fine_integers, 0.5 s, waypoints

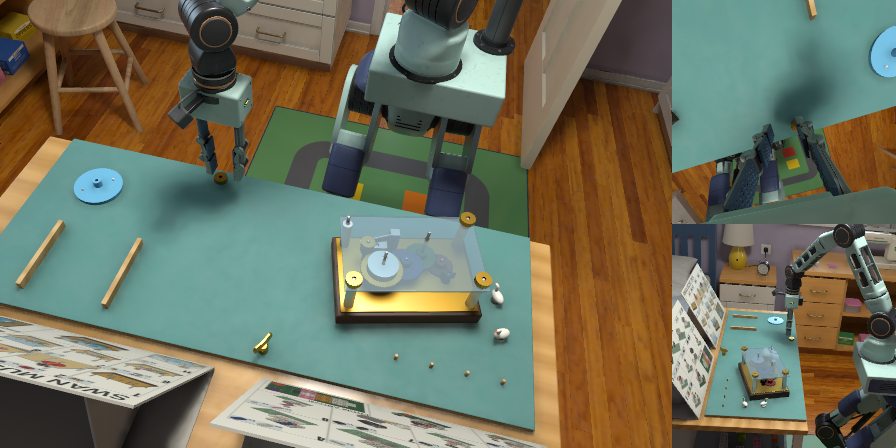R 371 -306 85, 0 1 -100, -5 -100 -1, 39. Base. Camera 980 -31 772, -61 -7 -79, -22 97 9
37108,-30596,8485,-31356,726,-41,3907,0,0,0

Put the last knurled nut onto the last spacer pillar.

35347,-33159,7728,-31357,-2193,51,3908,-8,8,0
